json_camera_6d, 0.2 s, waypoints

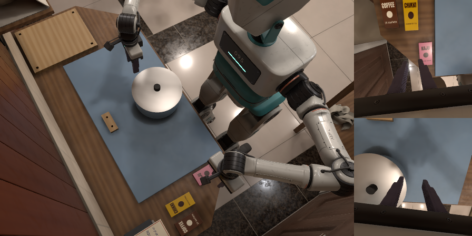R -183 -223 1272, -6 37 93, -45 -84 31, 50. L 148 227 1113, -6 37 93, -57 -78 27, 28. Base. Camera 1259, 6 -37 -93
{"right": {"position": [-0.183, -0.223, 1.272], "rotation": [-0.890, 0.401, -0.218, -0.452, -0.838, 0.306], "gripper": 0.050}, "left": {"position": [0.148, 0.227, 1.113], "rotation": [-0.820, 0.512, -0.255, -0.569, -0.775, 0.275], "gripper": 0.028}, "base": [0.000, 0.000, 0.000]}

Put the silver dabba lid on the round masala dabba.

{"done": true}
